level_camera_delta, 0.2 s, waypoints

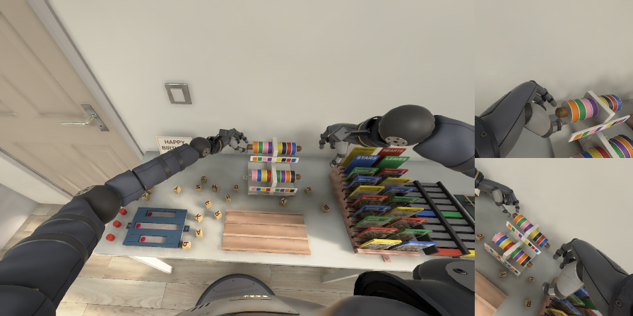R 272 399 348, 0 100 0, -12 0 99, 37, tips 15 11 124, 15 82 125, 6 44 74, -10 40 66, -21 39 59. L 35 535 519, 76 65 5, -5 13 -99, 18, tips 13 -23 124, 16 -66 124, 6 -44 64, -10 -43 56, -22 -41 51. Base. Camera 1506, 0 77 64, 100 0 0

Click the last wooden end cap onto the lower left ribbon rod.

R500501500500500500499t500500500i500500500m500500500r500500500l500501500 L467497497500500508502t501501500i499496501m500502507r500501505l501501504 B500500500
